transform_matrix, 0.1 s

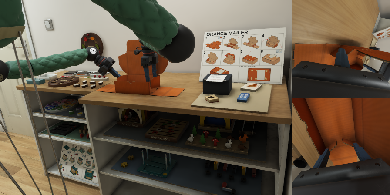R 797 -147 78, 3 0 -100, 100 7 3, 76. L 832 100 58, 29 -63 -72, 5 -74 67, 0. Base. Camera -278 -783 400, 80 51 -33, 50 -86 -9
right matrix: -0.069 0.997 0.026 0.797 0.998 0.069 0.000 -0.147 -0.002 0.026 -1.000 0.078; gripper: 0.076
left matrix: 0.954 0.050 0.294 0.832 0.233 -0.740 -0.631 0.100 0.186 0.671 -0.718 0.058; gripper: 0.000
base: 0.000 0.000 0.000

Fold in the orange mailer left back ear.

right matrix: -0.068 0.998 0.017 0.795 0.998 0.068 0.004 -0.146 0.003 0.017 -1.000 0.068; gripper: 0.077
left matrix: 0.929 0.056 0.366 0.812 0.254 -0.816 -0.520 0.085 0.269 0.576 -0.772 0.056
